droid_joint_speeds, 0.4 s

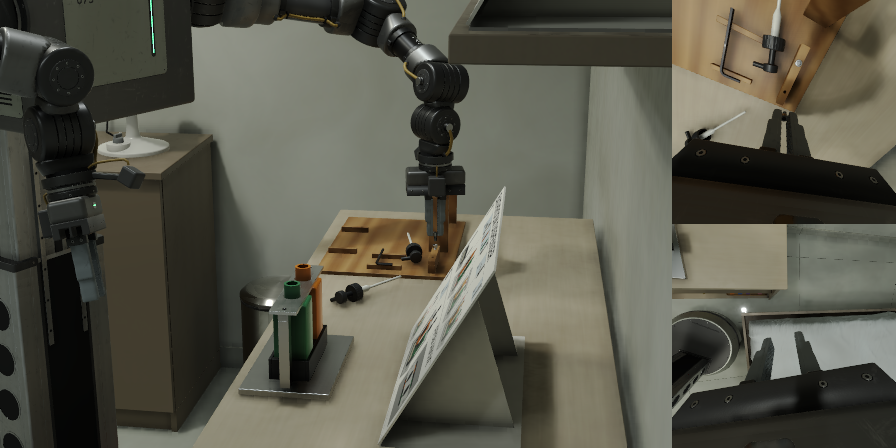R joints 102 55 -117 129 -72 -21 -58, 453 -360 243, 28 -7 -96, 61 -76 23, 30. L joints 70 67 -98 93 -63 -9 61, 428 516 98, 1 0 -100, 80 60 1, 9. Torso joints 868. Camera 1508 -1240 733, -58 76 -29, 80 60 -1

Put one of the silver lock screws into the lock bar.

[-0.01, 0.00, 0.00, 0.00, 0.00, -0.01, 0.00, 0.73, 0.28, -0.27, 0.15, 0.26, -0.33, -0.19, 0.83, 1.00, 0.004]
